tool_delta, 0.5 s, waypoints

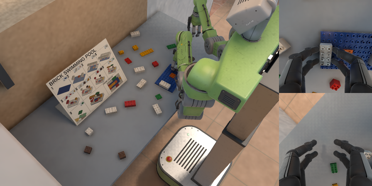R 373 1179 1317, 0 100 0, 18 0 -98, 45, tips 18 -31 147, 18 30 147, -18 31 147, -18 -31 147. L 251 1223 1037, 0 100 0, -55 0 -84, 32, tips 18 24 145, 18 -24 145, -18 -24 145, -18 24 146. Base. Camera 1249, 0 82 57, 100 0 0

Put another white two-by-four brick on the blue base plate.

R500500500500500500499t500500500i500500500m500500500r500500500 L500500478500500501507t500503502i500496502m500497501r500503501 B500500500
